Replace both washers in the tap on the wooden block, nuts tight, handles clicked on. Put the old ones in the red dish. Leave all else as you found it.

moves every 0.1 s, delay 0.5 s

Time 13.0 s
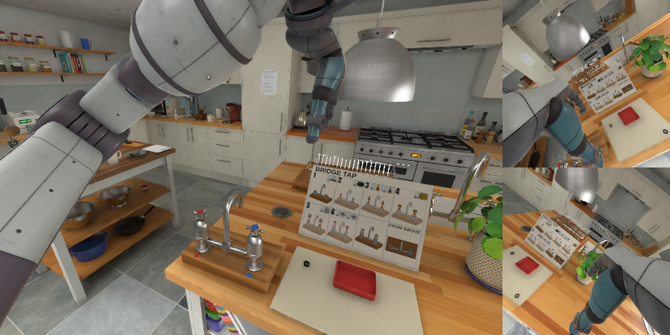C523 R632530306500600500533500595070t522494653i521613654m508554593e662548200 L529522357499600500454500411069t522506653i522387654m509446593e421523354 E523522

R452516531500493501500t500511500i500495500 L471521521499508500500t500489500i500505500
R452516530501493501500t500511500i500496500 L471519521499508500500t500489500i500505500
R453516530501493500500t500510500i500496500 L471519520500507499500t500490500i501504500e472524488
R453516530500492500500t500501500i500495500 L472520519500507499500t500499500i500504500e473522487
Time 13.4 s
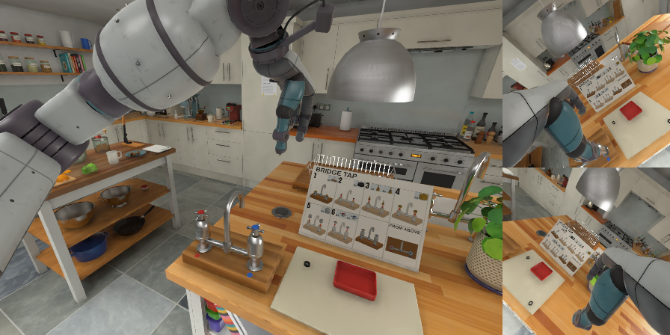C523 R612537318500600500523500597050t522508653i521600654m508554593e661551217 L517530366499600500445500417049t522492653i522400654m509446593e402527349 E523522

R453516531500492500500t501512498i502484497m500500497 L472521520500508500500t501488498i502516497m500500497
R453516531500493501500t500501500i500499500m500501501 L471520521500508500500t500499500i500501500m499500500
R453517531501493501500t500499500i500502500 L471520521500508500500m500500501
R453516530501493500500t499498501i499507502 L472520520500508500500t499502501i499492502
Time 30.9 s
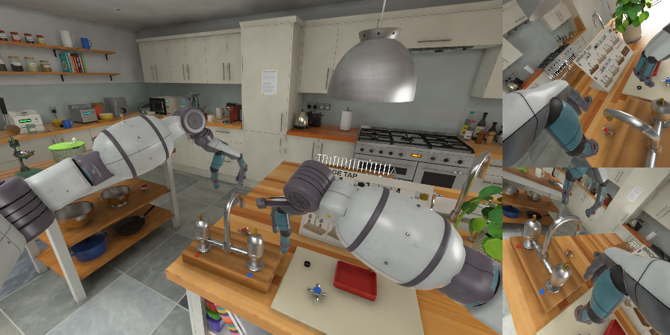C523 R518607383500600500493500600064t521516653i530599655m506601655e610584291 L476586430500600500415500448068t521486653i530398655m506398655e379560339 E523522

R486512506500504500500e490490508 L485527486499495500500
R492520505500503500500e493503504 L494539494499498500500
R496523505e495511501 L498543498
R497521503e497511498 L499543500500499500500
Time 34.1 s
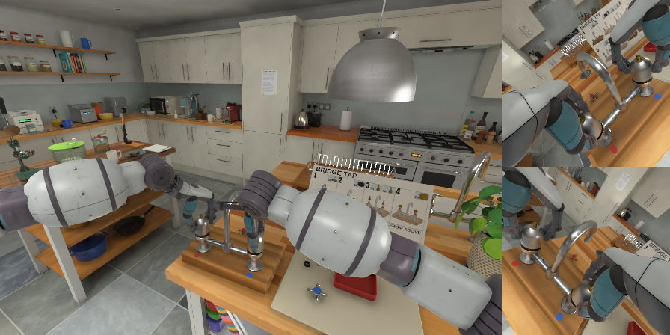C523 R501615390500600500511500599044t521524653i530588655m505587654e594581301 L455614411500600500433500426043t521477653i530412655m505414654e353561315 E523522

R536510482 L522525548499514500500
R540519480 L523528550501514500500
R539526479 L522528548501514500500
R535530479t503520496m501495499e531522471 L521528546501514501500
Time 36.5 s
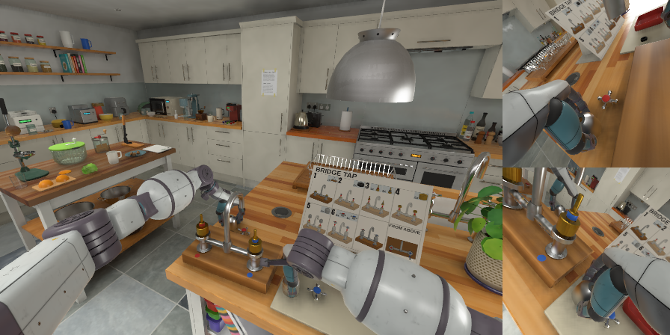C523 R528644375500600500510500599044t521524653i530588655m506588654e617598279 L476646457500600500406500465043t522477653i530412654m505415654e408583349 E523522

R500490500t500497500i500503500m500503500 L500490500t500503500i500497500m500497500
R500479500t500494500i500508500m500509500 L500480500t500506500i500493500m500491500
R500465500t500492500i500511500m500511500 L500465499t500508500i500490500m500487500e492483501
R500458499t500494500i500508500 L500457498t500505500e491479501
R499459499t500498500 L500458498t500502500
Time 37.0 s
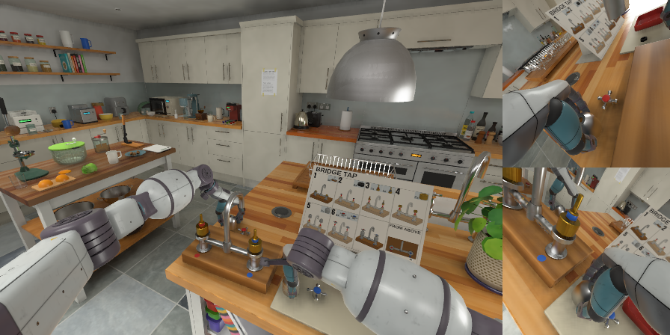C523 R527644375500600500511500599047t521522653i530590655m506589654e617599278 L476646456500600500406500465047t522479653i530410655m505413654e407582349 E523522

R499468500 L500468498t500499500
R500483500 L500484500
hold
hold
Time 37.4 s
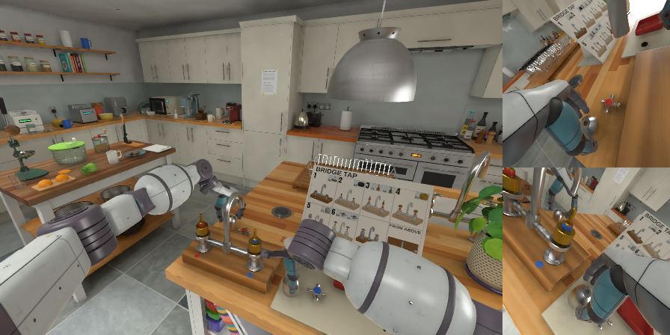C523 R528636375500600500511500599061t521517653i530598655m506597655e618595279 L476638456500600500406500465060t522484653i530403655m505404655e405579349 E523522

hold
R492492504500503500500t500503500i500498500m500498500 L499486496t500498500i500502500m501502500
R484485509500506500500t500506500i500495500m500495500 L496473490500499500500t500495500i500505500m501505500
R476477513500508500500e473491525 L489466477500498500500m500505500
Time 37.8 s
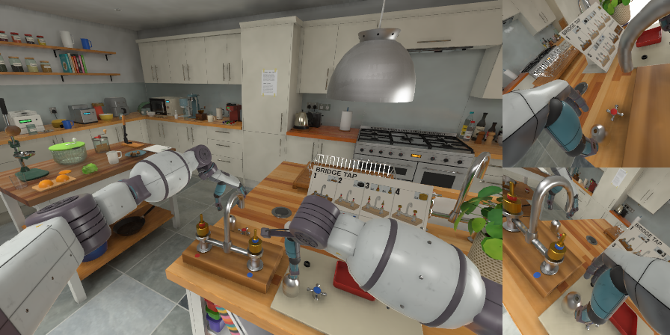C523 R528623375500600500511500599067t521515653i530601655m506601655e619588283 L476625456500600500406500465066t522485653i530399655m505399655e403573350 E523522

R472475515500510499500t500505500i500495500m500495500e468490528 L481469463500497500500t500495500i500505500m500505500
R469473516500511499500t501500500i500499500m500499500e466481531 L477472454500496499500t500496500i500504500
R469471517500511499500t501508499i500493499m500497499e469463531 L477472452499496499500e446486470
R470472517500511500500t500499500i500498500m500499500e471451530 L478474451499497499500t500487498i500510498m500505499
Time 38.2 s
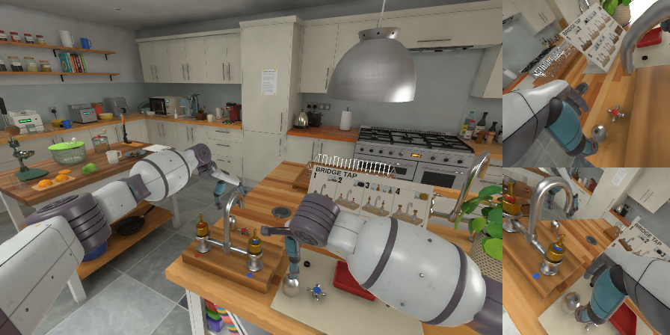C523 R527622375500600500512500599066t521515653i530601655m506601655e617588283 L475623455500600499406500465065t522485653i530399655m506399655e402573349 E523522

R471475516500511500500t500503500i500497500m500498500e471447526 L479474451499497499500t500499500i500500499m500501500
R475486514500510500500t499498500i500501500e472459521 L479475451498496500500i500498500
R479496512501508500500e475478515 L479478453498496500500
R486514508 L483503462
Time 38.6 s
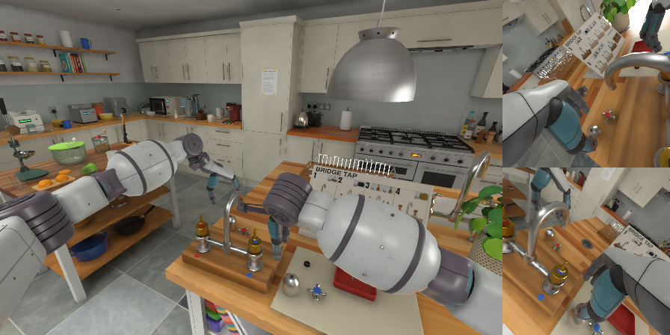C523 R516612381500600500525500597054t521521653i530596655m506595654e605582294 L470610442499600501408500461053t522479653i530406655m506406655e385568341 E523522

R492526505501502500500 L488528474499499499500
R498533503 L495546487
R500533503t500501500i500498500m500499500 L498549497t500498500i500501500m500502500
R501525502500500500500t500504500i500495500m500495500 L500540501t500494500i500504500m500505500
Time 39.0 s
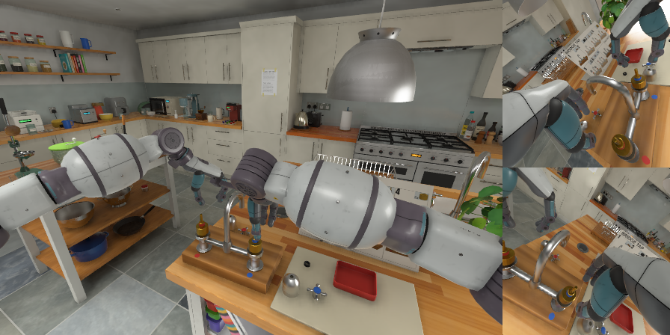C523 R505602388500600500540501592050t522523653i530592655m506593654e593563306 L461599423499600501410500456046t522475653i530408654m506408654e365562328 E523522

R500518500 L500527500m500505500
Rt500504500i500495500m500495500 L499512499t500495500i500504500m500505500
R500503498t500504500i500495500m500495500 L499505499t500501500i500504500m500505500
Ri500495500m500495500 Li500504500m500505500
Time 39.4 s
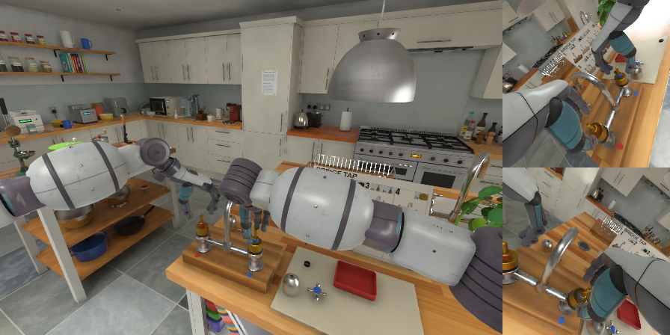C523 R500613391500600500544500590051t521522653i530593655m506593654e589567307 L455609410500600500411500454049t522477653i530407654m506407654e355562318 E523522

Rt500503500i500495500m500495500 Li500499500m500505500
Rt500499500i500499500m501500500 Lt500493499i500504499m500502499
Rt501512498i499492498m500497499 Lt501479495i499512497m500505497
Rt502526493i499484495m500493497 Lt503467490i499520494m500509496
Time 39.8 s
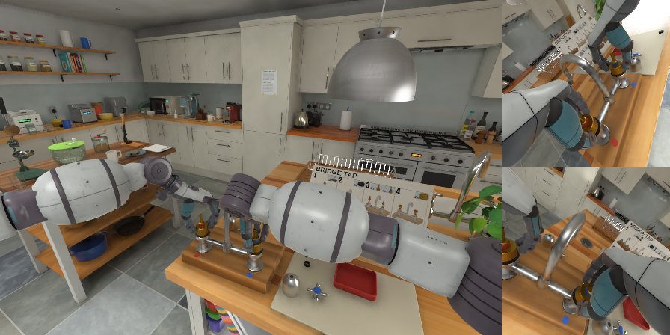C523 R500619390500600500544500590042t521526653i530588655m506588654e588569307 L455619410500600500411500454039t522472653i530411654m506413654e355564317 E523522

Rt503536489i499478493m500489496 Lt502474492i500517495m500508497
R500500500t503534489 Lt502477494i500516496
Rt503534489i500476492m501488496
hold
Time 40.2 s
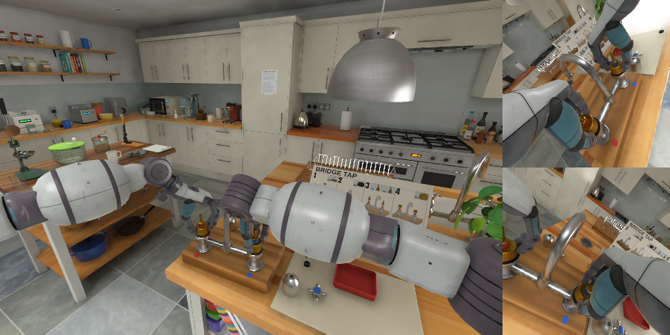C523 R500619391500600500544500590037t521527653i530584655m506584655e588569307 L455619411500600500411500454037t522472653i530413654m506417655e355564318 E523522

Rt503534489
R500500500500499500500 L500499499500499500500
R500500500500493500500 L501499499500493500500
R500500500500487500500e510502495 L501499499500487500500
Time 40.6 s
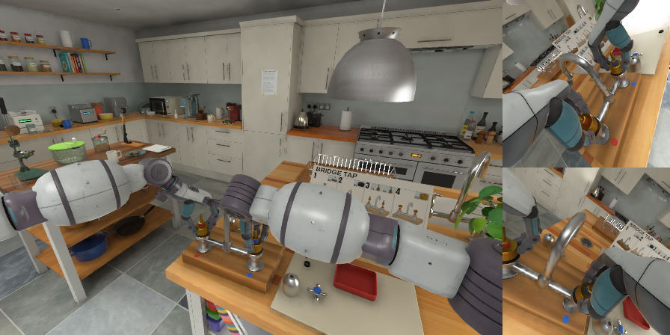C523 R500619390500600500544500590033t522531653i530583654m506583654e588569307 L455619410500600500411500454032t521468653i530414654m506417654e355564318 E523522

R500500500500484500500 L501499499500484500500t503475493i499517496m501509498
R500500500500484500500 L502499499500484500500t504473492i499518495m501509497
R500500500500484500500 L502499499500484500500t505470491i500520495m501511497
R500500500500484501500t505535488 L501499500500484500500t505466489i500522493m500512496
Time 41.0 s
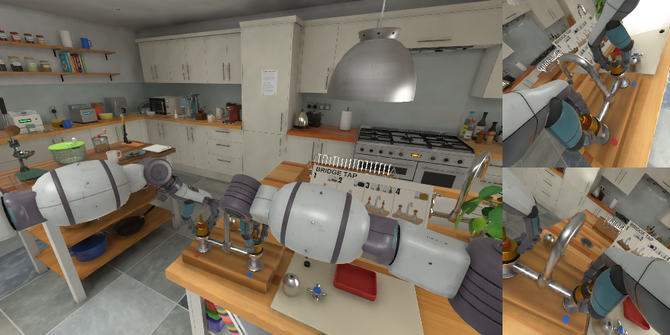C523 R500619390500600500543500590032t521531653i531582654m506583654e589569307 L455619410500600500412500453032t521468653i530414654m506417654e355564317 E523522

R500500500501483501500 L501499500500484500500
R500500500501483501500 L502499500500483500500e499495500
R500500500500484500500 L502499500500483500500m501511496
R500500500500484500500 L501499500500484500500
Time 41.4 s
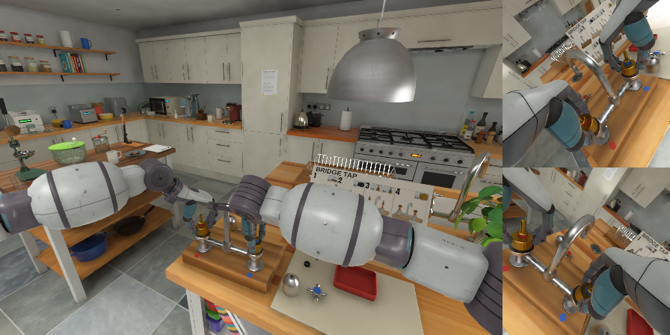C523 R500619390501600500519500598032t520530653i531582654m506583654e594569304 L455619411500600500427500432032t520468653i530415654m506417654e353563316 E523522

R500500500500484501500t506535488 L501499500500484500500
R500500500500485501500 L501499500500485501500
R500500500500491501500 L502499500501491501500
hold
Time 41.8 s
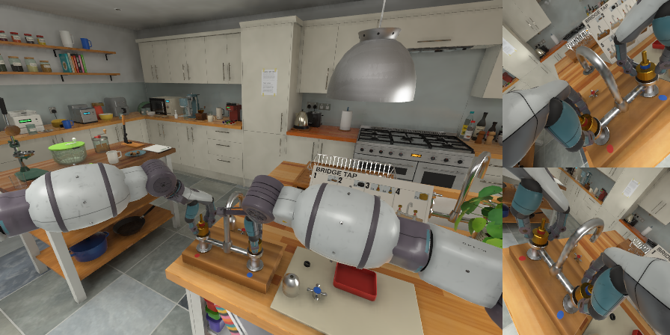C523 R500619390500600500499500600032t520531653i531582654m506583654e599569302 L455619411500600500442500418032t520469653i530415654m505418654e353562315 E523522

R500500500500499500500 Lt507466488
hold
hold
Rt505527493i498483495m500491498 Lt504474492i499516495m500508497
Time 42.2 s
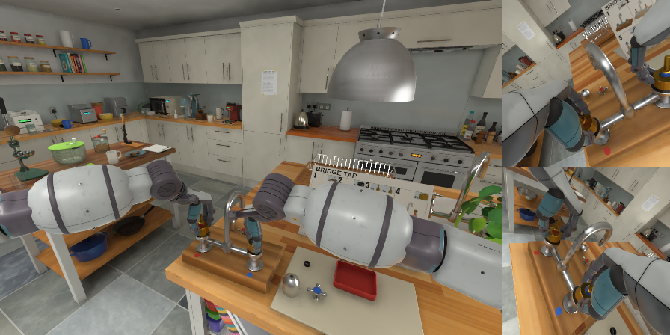C523 R500619390500600500477500597032t521531653i531582654m506583654e602568300 L455619411500600500461499408032t520469653i530415654m506418654e353562316 E523522

Rt502509498i499494498m500497499 Lt501491498i500506499m500503499
Rt500499500i501500500m500500499 Lt499500500i501500500m500499500
Ri501500500m500501500 Lt500501500i500499500
Ri500501500 Lm500499500
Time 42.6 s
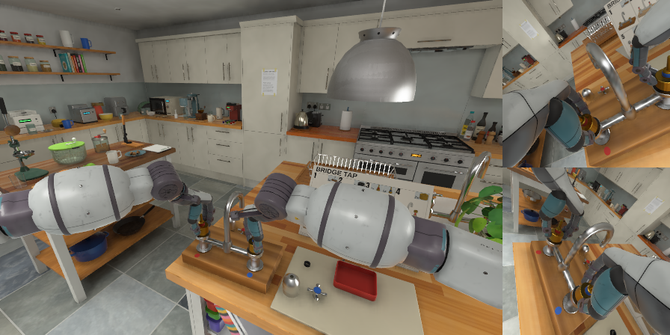C523 R500619390500600500476500597032t521531653i531582654m506583654e603568300 L455619411499600500462500408032t521469653i530415654m506418654e354562316 E523522

Rt500500499m500501500 Lt501500500i500499500m500499500
Rt500498500i500503500m500503500 Lt501502500i500497500m500497500
Rt500494500i500507500m501508500 L500500500t501506500i500493500m500491500
Rt501492500i499511500m501511500 Lt501510500i500490500m500489500
Rt501491500i499511500m500511500 Lt500510500i500488500m500489500
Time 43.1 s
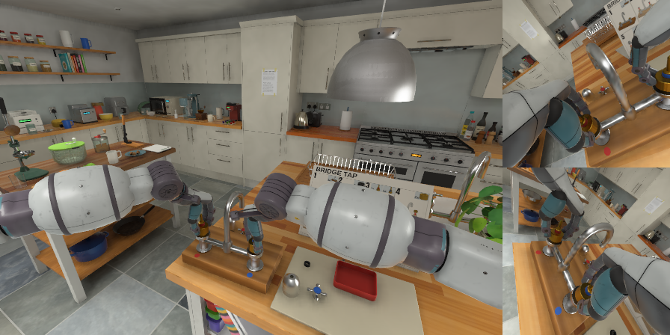C523 R500619390500600500476500597036t521528653i532584655m506584654e603568300 L456619411500600500462500408036t520472653i530414654m506416654e354562316 E523522

Rt501491500i499510500m500510500 Lt500508500i500490500m500491500
Rm500506500 Li500495500
Rt500497500
Li500501500
R500500500500501500500
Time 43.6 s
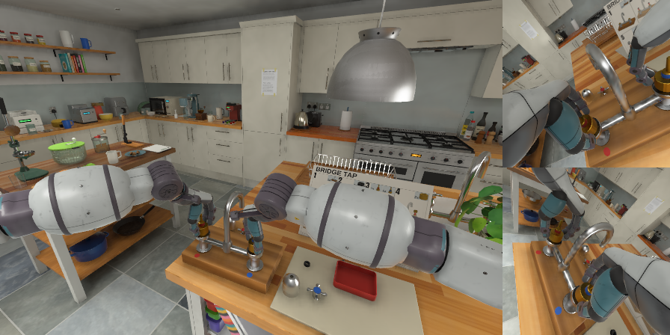C523 R500619390500600500476500597049t521523653i531591655m506592654e603568300 L456619411500600500462500408049t521477653i530407654m506408654e354562316 E523522

R500500500500504500500 L500500500500503500500
R500499500500507500500 L500499500500507500500
R500499500500509500500 L499499500500510500500
R499499500500510500500 L499499500499510500500
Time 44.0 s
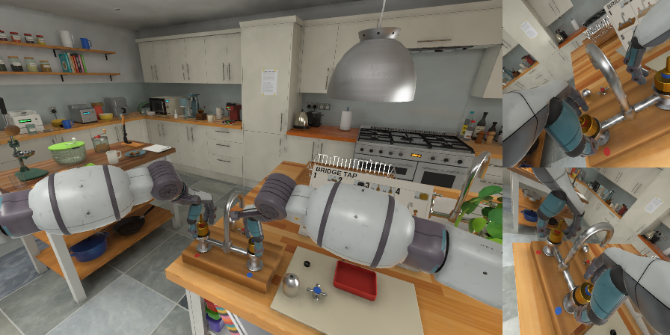C523 R500619390500600500476500597067t522515653i530601655m506601654e603568300 L456619411500600500462500408066t521485653i530398654m506399654e354562316 E523522

R499499500500510500500 L499499500499510500500
R500499500500510500500 L500499500500509499500
R500499500500510500500 L499499501500509499500
R500499500500509500500 L499499500500509500500
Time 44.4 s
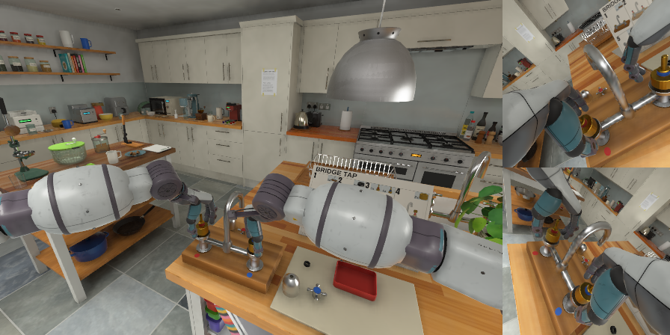C523 R500619390500600500484500599067t521514653i530601655m506602654e602568300 L456618410499600500454500411066t521485653i530398654m506399654e353562316 E523522

R500499500500509499500 L499498500500510500500
R500499500500509499500 L500498500500509500500
R500499500500506500500 L500499501500506500500
R500500500 L501500502
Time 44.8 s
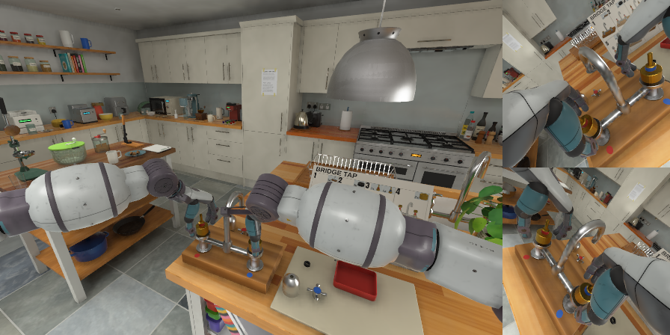C523 R500619390499600500497500600067t521514653i530601655m506602654e600568301 L455618410500600500444500417066t521485653i530398654m506399654e353562315 E523522

L507501509
L513501515
L517502511
L518501502
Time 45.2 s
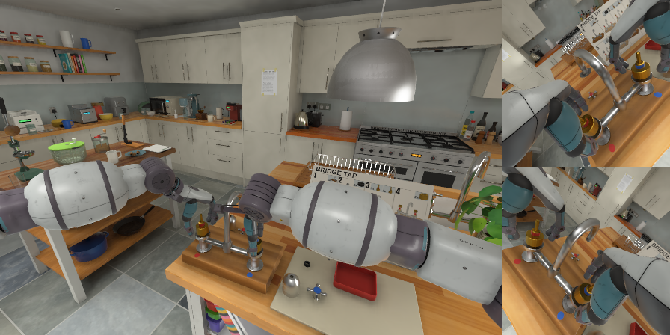C523 R500618390500600500510500600067t521514653i530601655m506602654e598568303 L455618411500600500433500426066t521485653i530398654m506399654e353562315 E523522

L519501501t502492500
L520500505t503488501
L519501513t501485500
R501501504 L516501520t498483500e515502514
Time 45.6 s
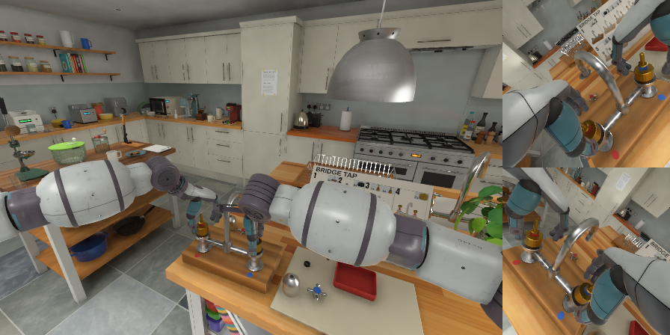C523 R500618390500600500511500599067t521514653i530601655m506602654e597568303 L458618414500600500432499426070t521490653i530399654m506399654e356563319 E523522

R503502514e495503501 L505502525t494483500
R505503522 L493501525t492490499
R509503518 L482501518t493495499
R513500511 L476501509t496502500
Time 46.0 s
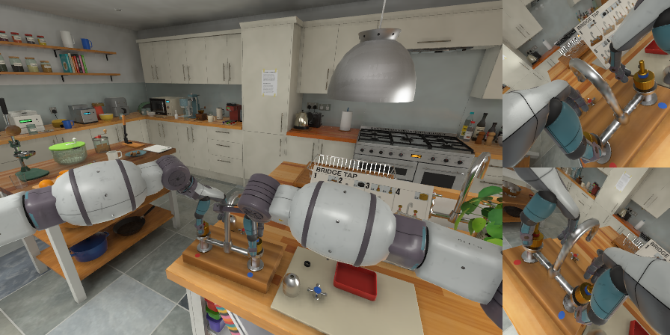C523 R500618390500600500511500599067t521514653i530601655m506602654e597568304 L466618415500600500433499426076t526495653i530399654m506399654e360565323 E523522

R516499511t500509501 L478500498t499507501
R515500516t500512501 L483501490t501511501
R509500522t501515501 L488501484t503513501
R500500523t504516500 L493502481t505512500
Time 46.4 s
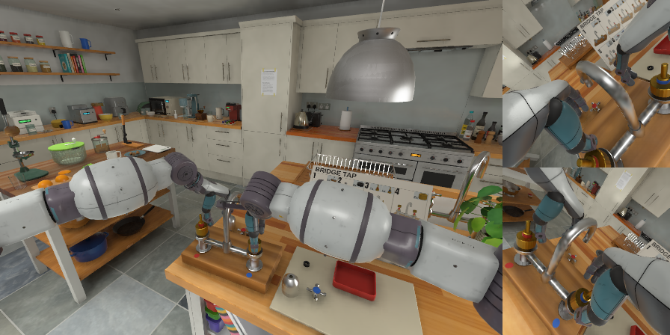C523 R502619395499600499510501599073t521509653i530601655m506602654e595569303 L467618424499600499433499426057t522476653i530399654m506399654e365566328 E523522

R488499520t506513500 L499501480t508510500
R480499514t506508500 L506500481t510506501
R476500504t506502500 L513499485t510501501
R477501494t505498501 L518500491t508497501
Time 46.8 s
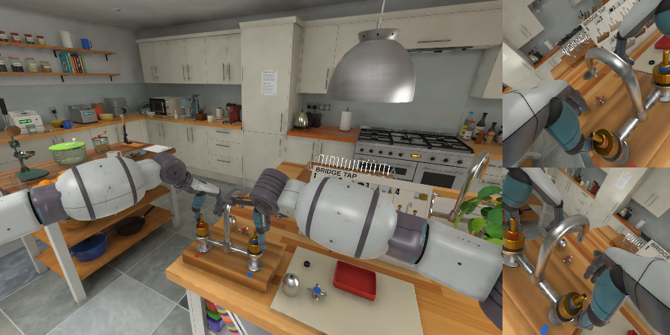C523 R507619400500600499510501599074t517507653i530601655m506602654e597568303 L458618423500600500432500426060t516479653i530399654m506399654e361566324 E523522

R485501486t501493501 L521500498t505494500
R492501480t500490501 L520500505t502492500
R500501479t497488500 L518499512t499489500
R506501480t494486500e514505494 L515499517t495486500
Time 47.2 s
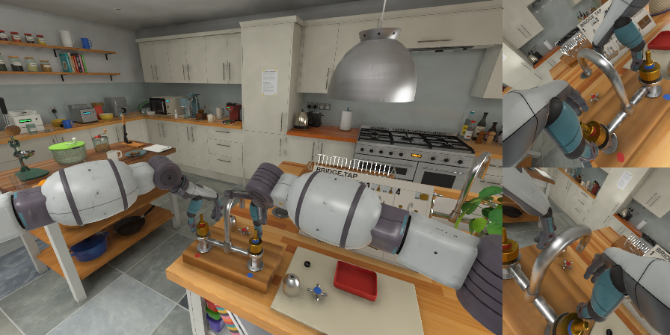C523 R503619408499600499510501599058t522523653i530601655m506602654e591567306 L458618416500600500432500426074t520493653i530399654m506399654e358564320 E523522

R514501485t492488499 L506499522t493485500
R519501491t490491499 L496501524t491490500e508498508
R520500499t489497499 L484501520t489494500e501496501
R518500504t491503500 L478501511t489500500
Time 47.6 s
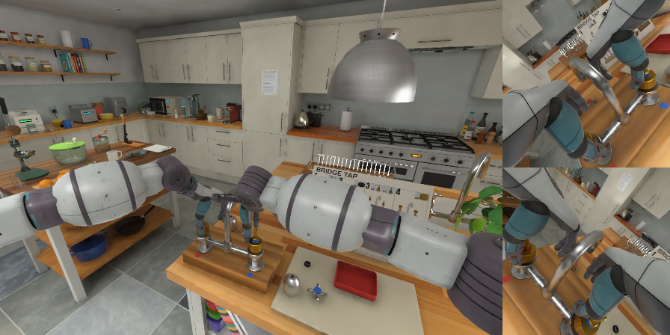C523 R497619401500600500511500599059t528522654i530601655m506602654e590567307 L466619416500600500433499426076t531495653i530399654m506399654e362566324 E523522

R515500510t494507500 L476502499t492503500
R512500514t498509500 L479502489t494507500
R507499519t501509500 L486501483t498509500
R501499521t504510501 L493501481t501510500
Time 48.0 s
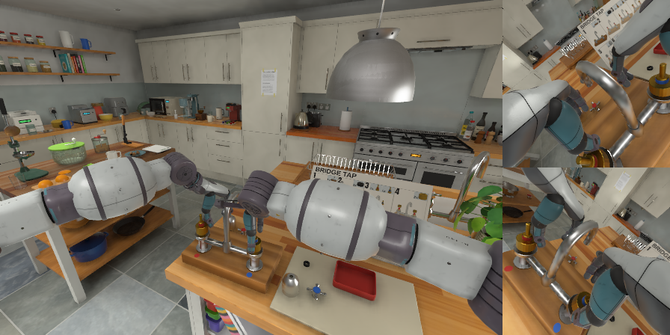C523 R501619396499600500511500599076t523506653i530601655m506602654e594569305 L467618424500600500433499426059t527478653i530399654m506399654e365567328 E523522

R491500520t506509501 L500501481t504509500
R483500515t508507501 L505501483t507507501
R485500508t509504501 L506500489t509504501
Rt509500501 L504500495t510499501
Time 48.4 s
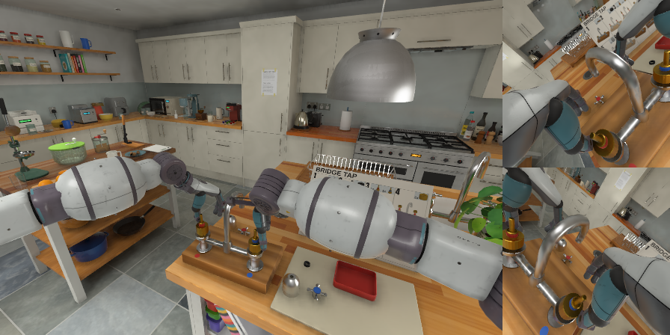C523 R507619400500600500510500599073t514508652i530601655m506602654e597568303 L458618423500600500433500426058t515478653i530399654m506399654e362566324 E523522

Rt507497500 Lt508496501
Rt505495500 Lt507495500
R500501499t503494500 Lt505493500
Rt502492500 Lt504492500
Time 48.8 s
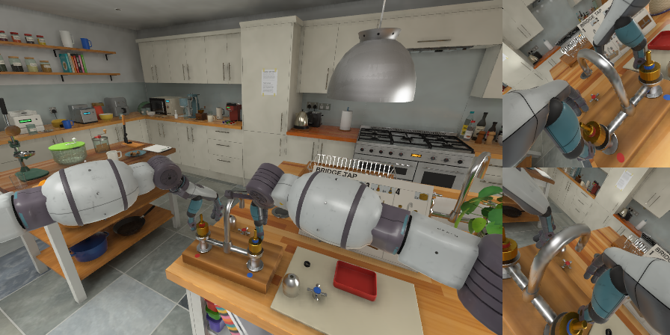C523 R503619408500600499510501599060t518521653i530601655m506602654e590567307 L458619416499600500432500426072t517491653i530399654m506399654e357564320 E523522

Rt501491500 Lt503490500
R492501496t501490500 L507500498t503489500
R484501492t501490500 L514500495t502488500
R482501485t500488501e494504502 L520499497t502487500
